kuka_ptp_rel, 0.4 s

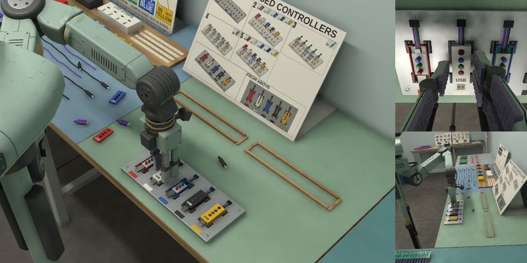R joints -33 106 86 139 77 80 -82, 471 -195 42, 0 0 -100, -40 -92 0, 30. Torso joints 600. Base. Camera -309 -611 1006, 66 28 -69, 39 -92 0

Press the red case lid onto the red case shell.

PTP_REL {A1 -8.93, A2 0.11, A3 -4.50, A4 1.21, A5 -3.17, A6 2.27, A7 5.55}
GRIP(36.2)
